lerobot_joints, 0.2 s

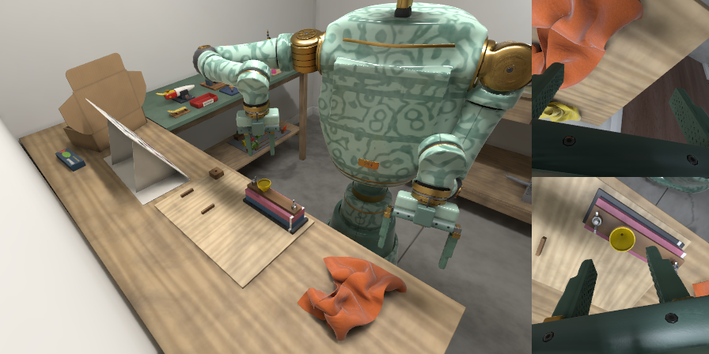R joints 81 73 -76 142 127 -115 77, 297 -278 216, 0 0 -100, -48 87 0, 52. L joints 15 -6 -15 129 59 -159 78, 418 156 143, 42 0 -91, 0 100 0, 110. Torso joints 405. Base. Camera 891 101 677, -66 -41 -62, -48 87 -7
{"right_j1.pos": 80.8, "right_j2.pos": 73.4, "right_j3.pos": -75.6, "right_j4.pos": 141.5, "right_j5.pos": 127.2, "right_j6.pos": -115.0, "right_j7.pos": 76.8, "right_grip.pos": 48, "left_j1.pos": 15.2, "left_j2.pos": -6.2, "left_j3.pos": -14.9, "left_j4.pos": 129.0, "left_j5.pos": 58.9, "left_j6.pos": -159.0, "left_j7.pos": 78.0, "left_grip.pos": 100, "t1.pos": 404.8, "forward.pos": 0.0, "left.pos": 0.0, "turn_left.pos": 0.0}

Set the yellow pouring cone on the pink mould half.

{"right_j1.pos": 81.4, "right_j2.pos": 73.4, "right_j3.pos": -75.5, "right_j4.pos": 141.2, "right_j5.pos": 128.4, "right_j6.pos": -115.7, "right_j7.pos": 76.9, "right_grip.pos": 48, "left_j1.pos": 15.2, "left_j2.pos": -6.2, "left_j3.pos": -14.9, "left_j4.pos": 129.0, "left_j5.pos": 58.9, "left_j6.pos": -159.1, "left_j7.pos": 78.0, "left_grip.pos": 100, "t1.pos": 404.7, "forward.pos": 0.1, "left.pos": 0.0, "turn_left.pos": 0.0}
